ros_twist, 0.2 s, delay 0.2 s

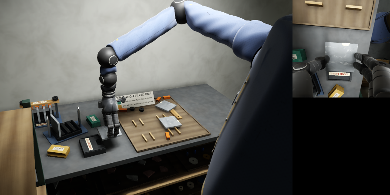R 717 -195 951, -1 0 -100, -81 58 1, 71, tips 0 -46 177, 15 48 178, -15 48 178. Camera 97 611 1654, 41 -78 -46, -87 -49 5

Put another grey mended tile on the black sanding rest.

twist: {linear: {x: 0.092, y: 0.132, z: -0.048}, angular: {x: 0.00, y: 0.00, z: 0.00}}
gripper: {position: 0.057}
thumb: {thumb_x: 0.000, thumb_y: 0.000, thumb_z: 0.000}
index: {index_x: 0.000, index_y: 0.000, index_z: 0.000}
middle: {middle_x: 0.000, middle_y: 0.000, middle_z: 0.000}
